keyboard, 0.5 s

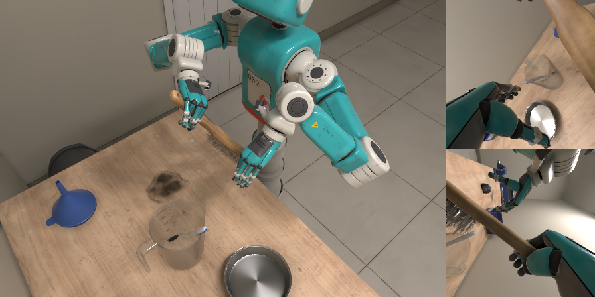R -67 494 458, -31 71 -63, 60 -37 -71, 0, tips 10 42 73, 13 26 79, 4 23 76, -5 18 73, -19 53 73. L 55 554 402, 0 100 0, 78 0 62, 63, tips 10 8 81, 14 -69 82, 3 -70 83, -8 -70 80, -19 -69 68. Camera 814, 0 77 63, 100 0 0

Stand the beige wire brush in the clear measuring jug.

R> a23 r34 s33 k10 q9 j15
